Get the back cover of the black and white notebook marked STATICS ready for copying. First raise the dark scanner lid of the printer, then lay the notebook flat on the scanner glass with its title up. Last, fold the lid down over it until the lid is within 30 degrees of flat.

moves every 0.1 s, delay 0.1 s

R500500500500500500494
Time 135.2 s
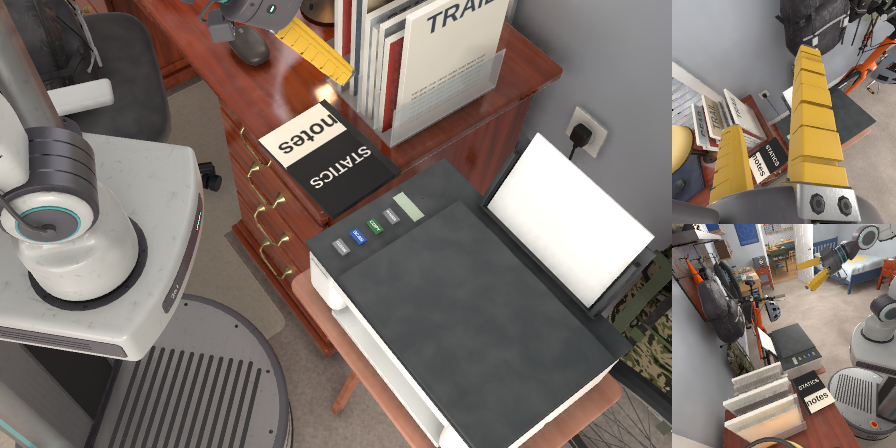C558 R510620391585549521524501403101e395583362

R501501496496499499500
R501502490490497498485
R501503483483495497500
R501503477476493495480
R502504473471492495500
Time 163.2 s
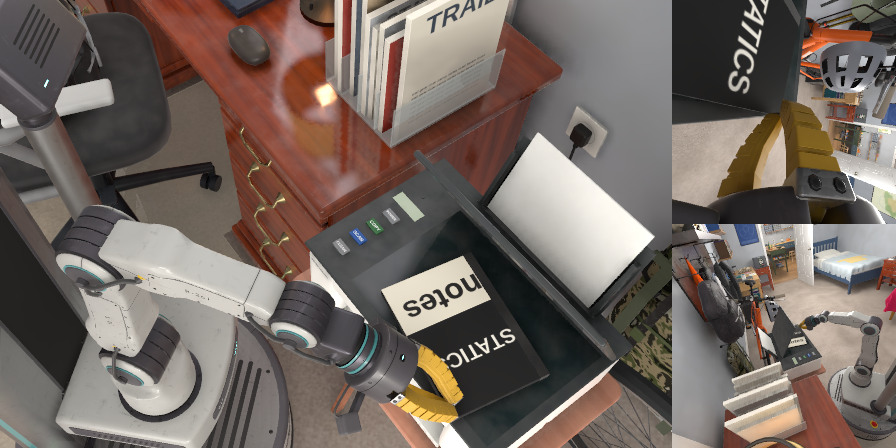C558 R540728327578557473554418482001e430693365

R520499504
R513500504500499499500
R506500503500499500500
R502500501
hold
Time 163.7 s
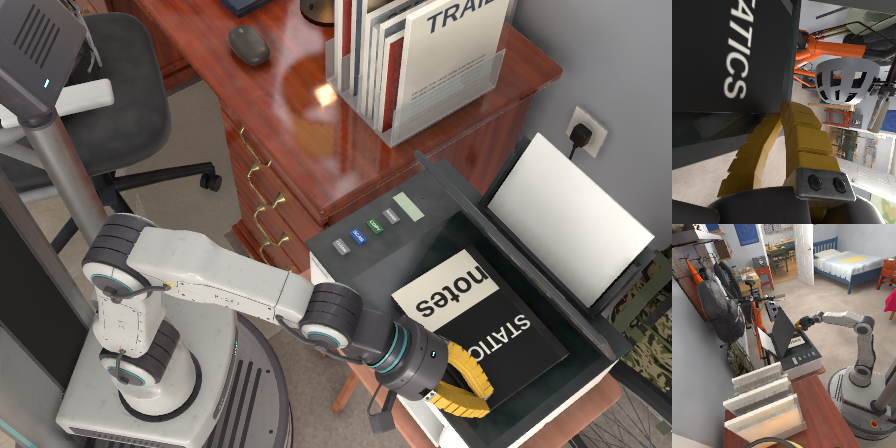C558 R549728329580555475552416484001e437694363

hold
R493489500500501499540
R486477502500501499540
R483467510500499499540
R483462519499497498540
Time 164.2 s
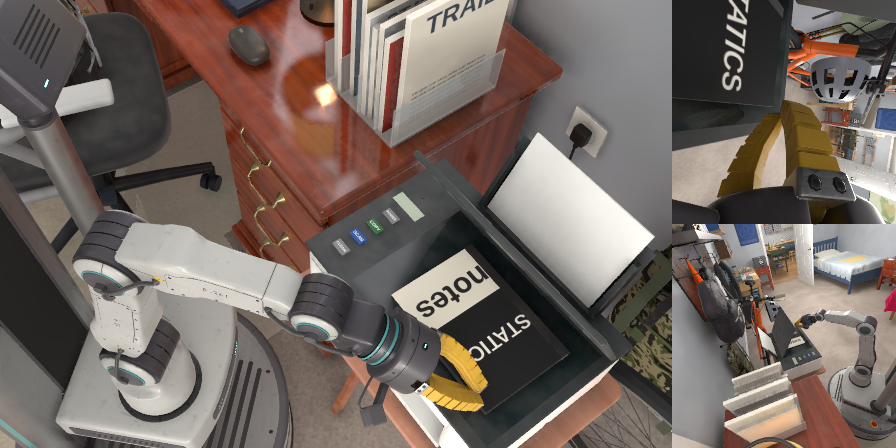C558 R546722330581554475551416484001e434694364

R484460523499496498540
R486459523499496498540
R491458523499495498500
R496456522500495497500
R503455518500496496500
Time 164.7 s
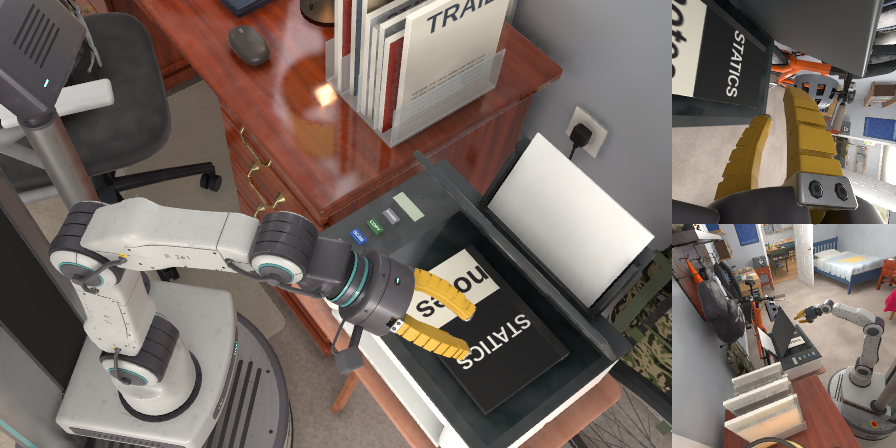C558 R538696343585549481548413490043e427693367

R510456515499496496500
R518463516499496496500
R523472517500495495500
R525486518500495495500
R523499517500495496500
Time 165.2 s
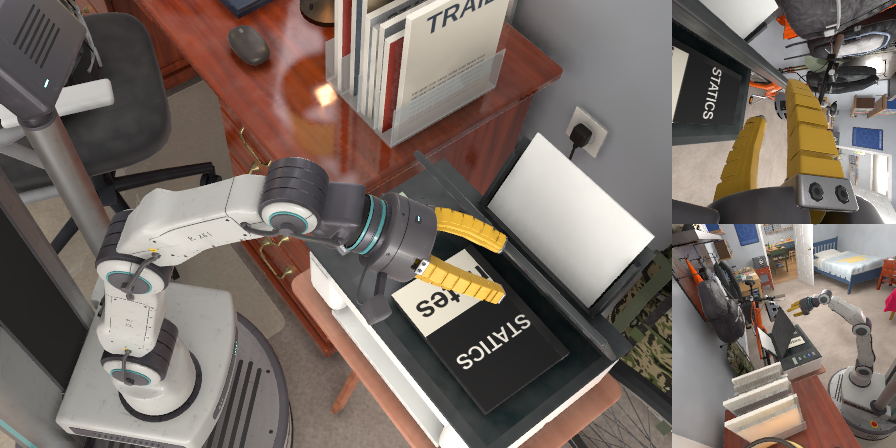C558 R548679351590543488542410494051e443695366

R513509511
R501515502500499499500
R491516495500501500500
R484516490500503502500
R479518486500504503500
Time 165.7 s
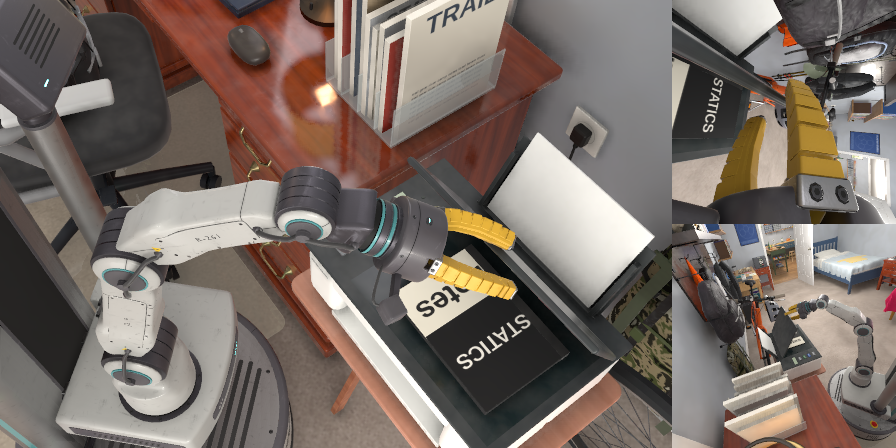C558 R547686352590542488541409494051e436694366

R477521484500504503500
R477524484500504502500
R478526484500505503500
R479528485501505504500
R481529486501504504500
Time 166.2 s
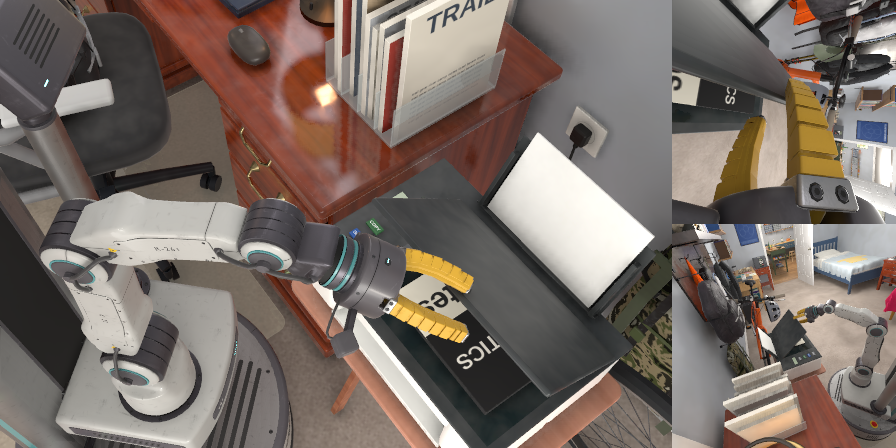C558 R535699344587546481545411490051e421693368

R483530488501504504500
R484531489501504504500
R486532490500503503500
R488531491500503502500
R492524494501502503500
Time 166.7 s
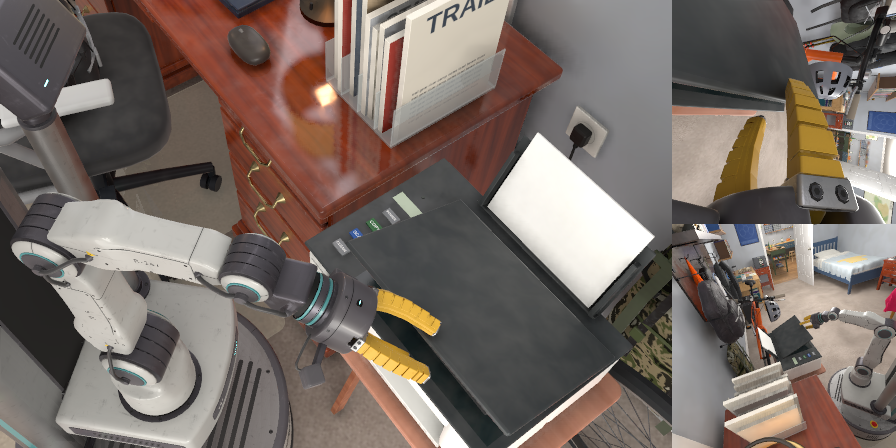C558 R527716338583551477549414486051e413693371

R495515497
R498507498
R499502499500500501500
hold
hold
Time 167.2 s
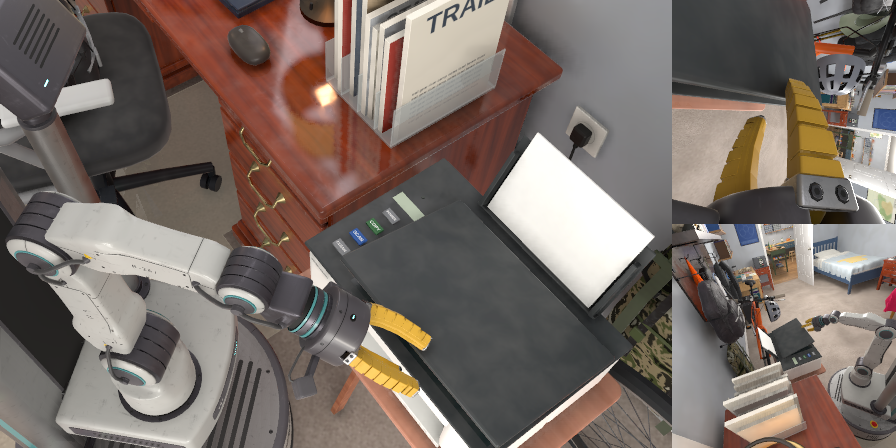C558 R526720338581553476551415485051e413693371

R497498497500501500503
R493494495500502500515
R490486492500503501500
R488479490500503502529
R488471491501503502500
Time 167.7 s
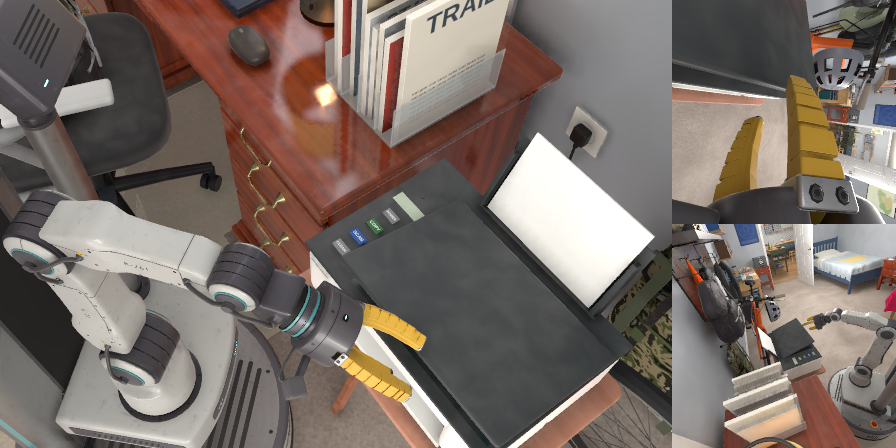C558 R522716335580554474551416483061e411693372

R489465492501503503528
R490463492501503504500
R491464492502503504518
R493471494501503503500
R495480495501502502500
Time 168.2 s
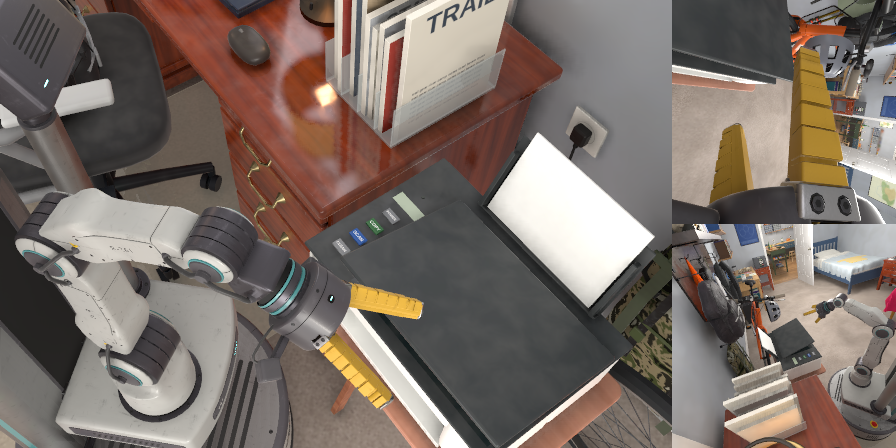C558 R516696331575560471555420478101e417693370

R497489497
hold
hold
hold
hold
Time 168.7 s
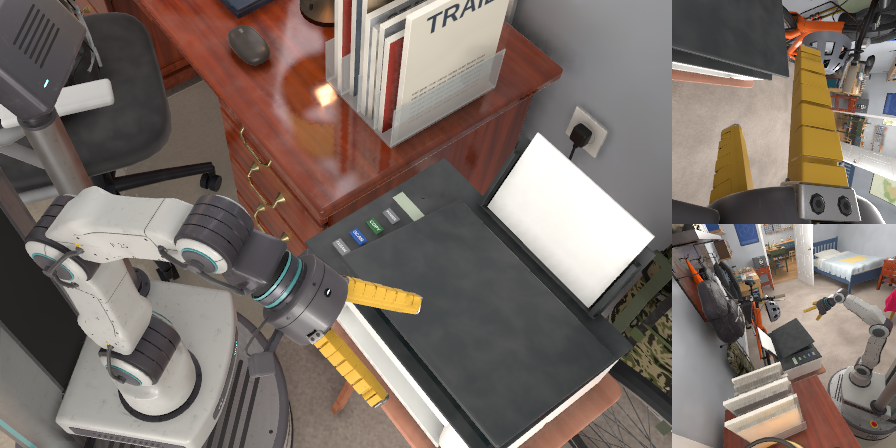C558 R516693330574560470556420477101e419693369

hold
hold
hold
hold
hold
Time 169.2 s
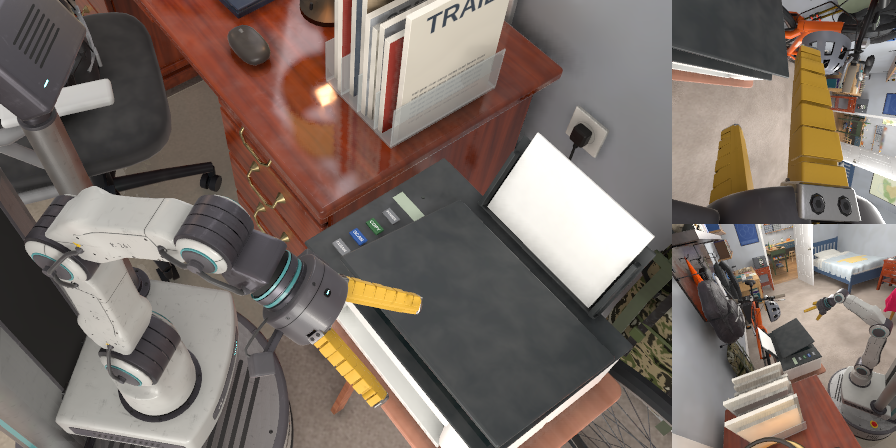C558 R516693330574560470556420477101e419693369

done
